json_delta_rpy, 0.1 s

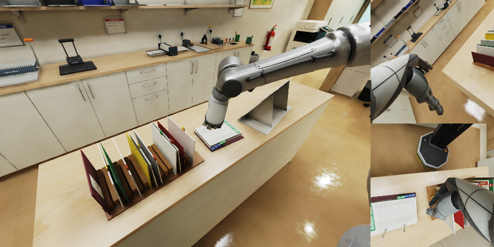R 604 -254 200, 65 -13 -75, -64 43 -63, 0, tips 17 39 135, 17 62 136, 7 47 80, -11 44 71. L 429 500 378, 0 0 -100, -100 -1 0, 104, tips 9 10 133, 25 -112 135, 6 -113 135, -11 -113 131. Base. Head -14 38. Camera 138 -19 587, 76 -19 -62, -24 -97 0

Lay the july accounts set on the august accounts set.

{"right": {"position": {"x": 0.4, "y": 22.1, "z": 7.2}, "rotation": {"roll": 1.8, "pitch": 4.2, "yaw": -5.2}}}
